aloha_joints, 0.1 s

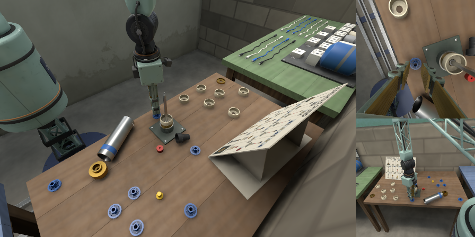R joints 47 55 129 -2 -5 -18, 419 -413 65, 0 0 -100, -45 -89 0, 34. Torso joints 253. Camera 136 -888 584, 44 50 -74, 75 -67 0
[0.816, 0.962, 2.257, -0.027, -0.080, -0.322, 0.19, 0.253]

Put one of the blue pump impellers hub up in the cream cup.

[0.815, 0.965, 2.257, -0.021, -0.083, -0.292, 0.19, 0.253]
